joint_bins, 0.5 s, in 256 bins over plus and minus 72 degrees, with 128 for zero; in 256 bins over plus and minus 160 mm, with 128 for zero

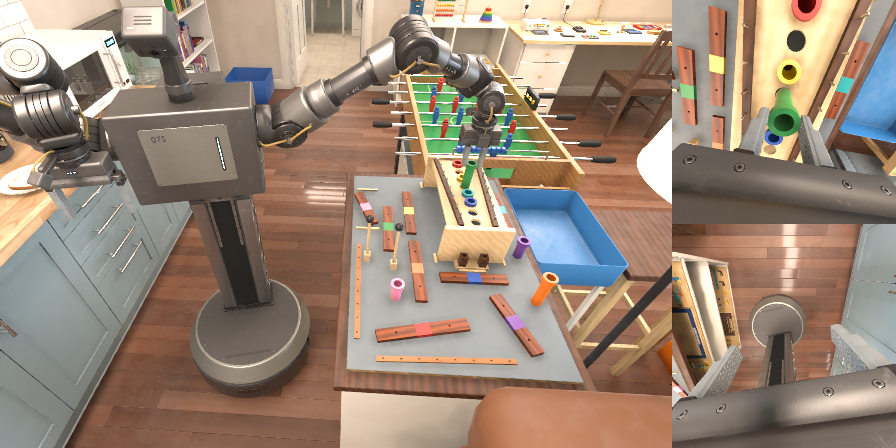R joints 140 25 -94 126 -75 46 -165, 358 -146 381, 0 0 -100, 0 -100 0, 110. L joints -18 130 -93 77 31 49 100, 111 828 234, 0 0 -100, 23 97 0, 36. Torso joints 746. Base. Camera 1014 237 866, -73 12 -67, 17 99 0

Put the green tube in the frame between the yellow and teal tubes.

128 128 128 128 128 128 128 255 124 122 132 129 125 120 126 72 128 128 128 128
